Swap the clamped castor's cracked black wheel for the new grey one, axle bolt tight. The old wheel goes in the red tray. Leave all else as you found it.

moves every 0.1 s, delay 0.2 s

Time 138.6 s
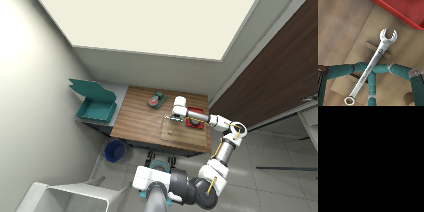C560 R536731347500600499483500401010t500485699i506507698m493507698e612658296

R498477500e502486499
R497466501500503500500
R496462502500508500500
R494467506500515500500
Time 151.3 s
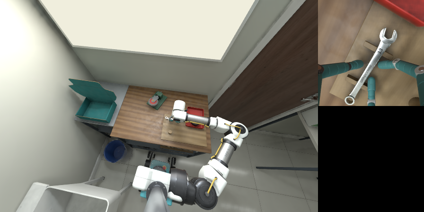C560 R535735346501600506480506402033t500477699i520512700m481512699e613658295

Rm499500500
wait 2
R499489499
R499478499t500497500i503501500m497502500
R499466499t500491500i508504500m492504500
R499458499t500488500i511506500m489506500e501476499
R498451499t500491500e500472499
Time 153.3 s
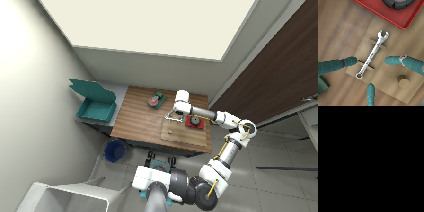C560 R535708346501600506480506402060t500464699i531518700m469518700e613643295

hold
hold
hold
hold
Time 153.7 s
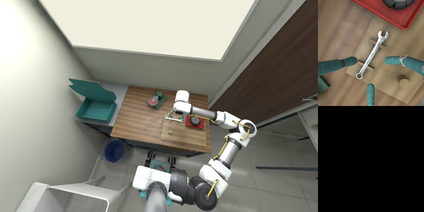C560 R535708346501600506480506402060t500464699i531518700m469518700e613643295

done
